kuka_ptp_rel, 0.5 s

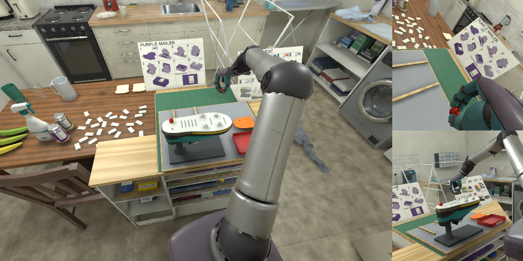R joints 38 46 17 62 22 52 -63, 667 -220 219, -1 1 -100, 91 41 0, 10, tips 16 34 124, 24 59 125, 6 60 125, -10 43 55, -22 42 51. Torso joints 751. Base. Camera 17 128 753, 62 -20 -76, -31 -95 0

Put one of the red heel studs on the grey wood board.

PTP_REL {A1 -4.00, A2 8.28, A3 -4.18, A4 8.29, A5 2.51, A6 -23.82, A7 9.75}
GRIP(0.0)
